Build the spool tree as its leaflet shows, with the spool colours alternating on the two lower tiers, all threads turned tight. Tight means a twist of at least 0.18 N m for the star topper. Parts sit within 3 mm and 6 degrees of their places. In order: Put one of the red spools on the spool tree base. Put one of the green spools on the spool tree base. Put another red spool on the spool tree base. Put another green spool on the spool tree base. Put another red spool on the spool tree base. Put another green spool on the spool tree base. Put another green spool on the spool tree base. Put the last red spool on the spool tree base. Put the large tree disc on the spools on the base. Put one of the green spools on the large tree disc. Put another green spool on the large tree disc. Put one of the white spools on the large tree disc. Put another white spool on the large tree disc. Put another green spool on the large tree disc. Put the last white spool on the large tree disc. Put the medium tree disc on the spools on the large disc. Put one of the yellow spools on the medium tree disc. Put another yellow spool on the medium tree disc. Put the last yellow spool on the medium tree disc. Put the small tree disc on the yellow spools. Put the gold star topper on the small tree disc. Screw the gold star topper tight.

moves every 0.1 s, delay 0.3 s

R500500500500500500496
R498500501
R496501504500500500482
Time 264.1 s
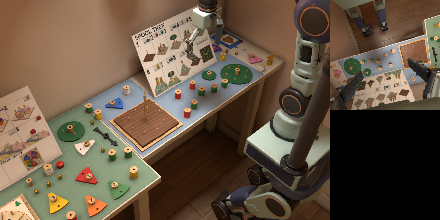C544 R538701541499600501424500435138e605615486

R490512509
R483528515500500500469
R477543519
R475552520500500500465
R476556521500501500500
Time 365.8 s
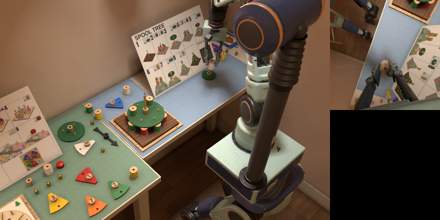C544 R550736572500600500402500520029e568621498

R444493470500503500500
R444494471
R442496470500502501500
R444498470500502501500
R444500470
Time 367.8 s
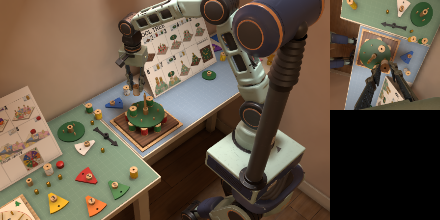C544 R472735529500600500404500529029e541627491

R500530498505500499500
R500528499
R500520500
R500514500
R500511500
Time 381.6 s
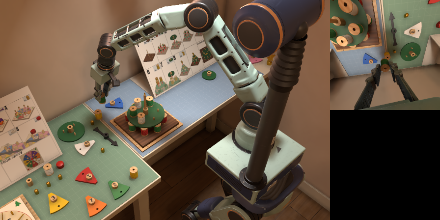C544 R439742524477596518437499423029e531635495

R551482477499493499500
R552484478499494498500
R553489482499495498500
R551495487499496499500
R539505496499496499500
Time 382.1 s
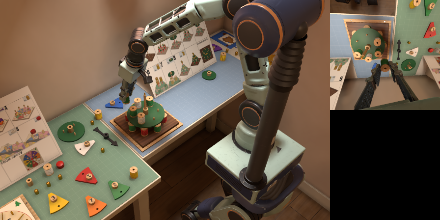C544 R466730511475596515448499415029e556618481

R525513506
R512517509
R504515506
R500510502
R499505501
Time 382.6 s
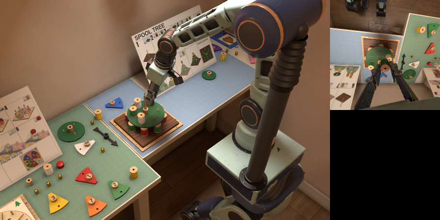C544 R489729507475596513454500411029e572614466

R500502500
R500502500
hold
hold
hold
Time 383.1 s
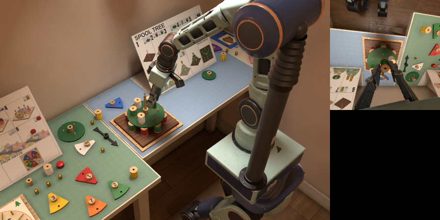C544 R490734509476596512454500411029e570614469

R500506500
R501514501
R502524501
R502530500
R501526500
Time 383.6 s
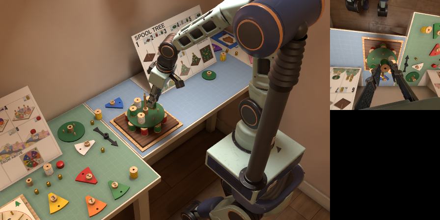C544 R490736509475596512454500411029e569614470

R501518500501499500500
R501513500
R500511499500500500500
R500509500
R500507500
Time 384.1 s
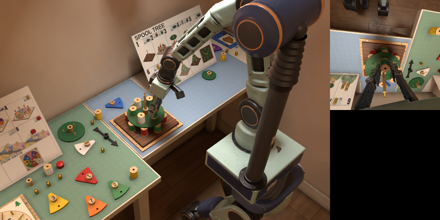C544 R490748509475596512455500411029e562616479

R500504500
hold
hold
R500500500
hold
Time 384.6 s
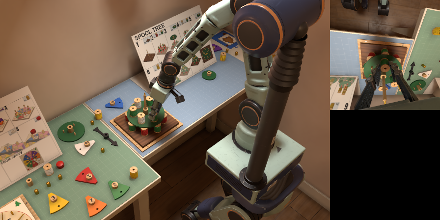C544 R490753509475596513455500411029e559617481

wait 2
R500500500500500500517
R500501500
hold
R500499500
R500492500
R499484499
R494479495
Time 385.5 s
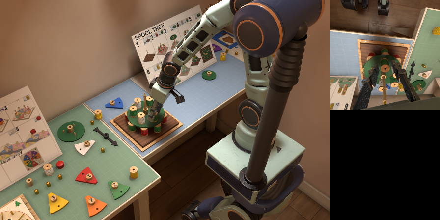C544 R490753509475596512454500411046e559618481

R487478488
R473479478500499500500
R461482469500498500500
R453486464500498500500
R451490464500498500500
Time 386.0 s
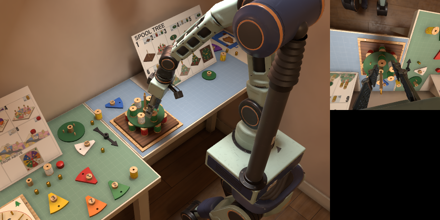C544 R487744506475596513454500411046e564616476

R450494465500497500500
R448497467500496500500
R447500468500496501500
R446503469500497501500
R446505471500497501500
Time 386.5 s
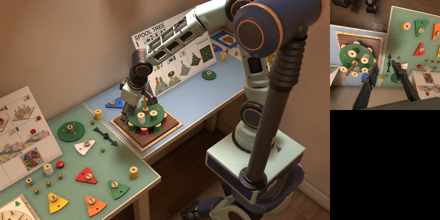C544 R463737488475596512458500409046e552619477

R444507471500496501500
R444509473499496501500
R445512475499497502500
R445515478500497502500
R444517479500497501500e457547490
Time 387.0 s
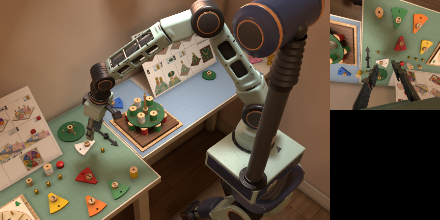C544 R434739471475596510464501407046e527631477

R444520480500497501500e458553487
R448523484e463557483
R460522488
R474519494500499502500
R486511498
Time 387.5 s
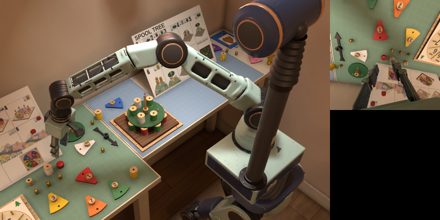C544 R404747458475597508469500405046e503656471

R494507500
hold
R500501501
R500500501
hold
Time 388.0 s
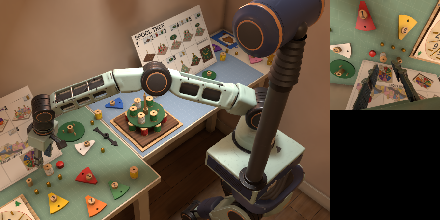C544 R391756454474596508470500405046e494674465

hold
hold
R501507500
R502516501
R503523501
R502524500
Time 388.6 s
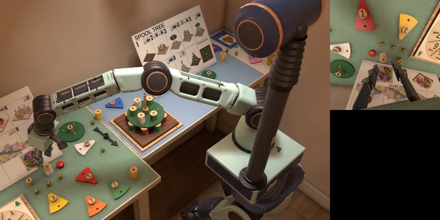C544 R391756454474596508470500405046e494673465

R501519500
R501513500
R500506500
hold
hold
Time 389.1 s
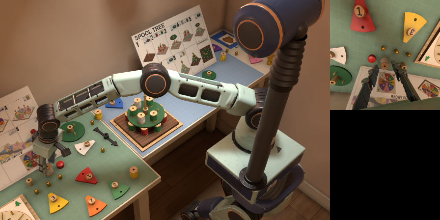C544 R392766454474596508470500405046e493676466

hold
R501500500500500500478
hold
hold
R500498501
R500492500
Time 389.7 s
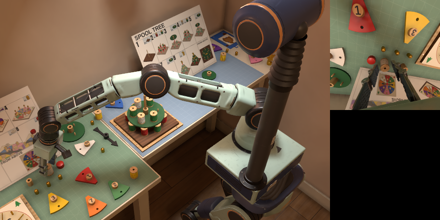C544 R392768454474596508470500405045e493677466

R502484500
R510479501500500500493
R521476503
R537474507
R550473510500501499504
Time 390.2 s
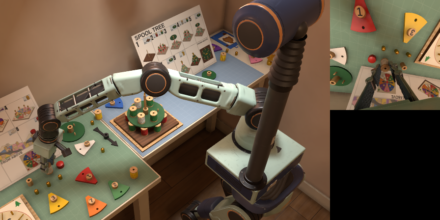C544 R393765454474596508470500405029e494674466

R557473514
R558476517
R557478521e544458516
R556478524
R556478526
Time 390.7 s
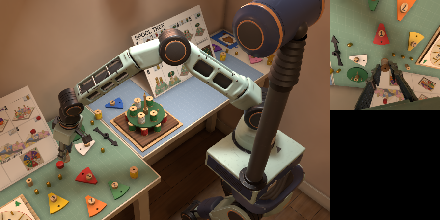C544 R414751459472596509469500405029e510647473

R554480527499501498500
R552481531
R551482534500501499500
R550483536500501499500
R549483538
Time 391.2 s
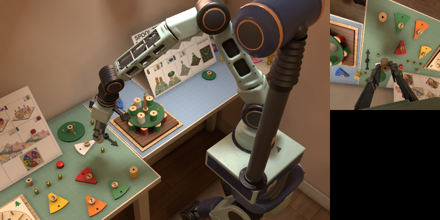C544 R444739472473596509469500405029e537626478

R546485541
R544487543
R543489546500501499500
R540493548
R535501547
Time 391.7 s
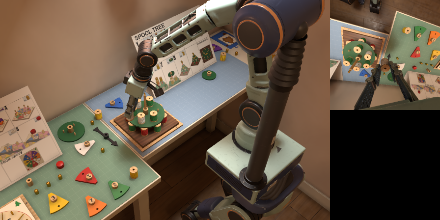C544 R471730493473596509468500405029e563616473

R529509543
R519514530
R508515515
R502511504
R500506501
